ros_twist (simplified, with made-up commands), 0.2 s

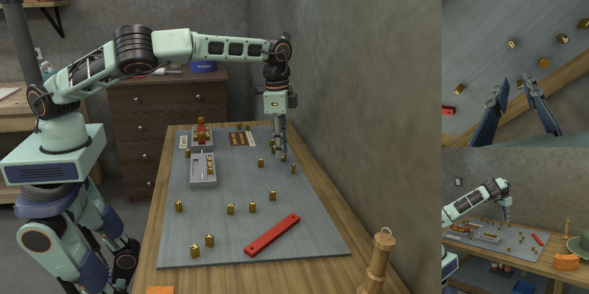R 681 -89 89, 10 -4 -99, 41 91 0, 28. Base. Camera 460 -929 517, 5 90 -44, 100 -7 -3

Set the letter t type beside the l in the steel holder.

twist: {linear: {x: 0.101, y: -0.031, z: -0.051}, angular: {x: -0.01, y: -0.05, z: 0.56}}
gripper: {position: 0.028}
cmd_vel: {linear: {x: 0.000, y: 0.000}, angular: {z: 0.00}}
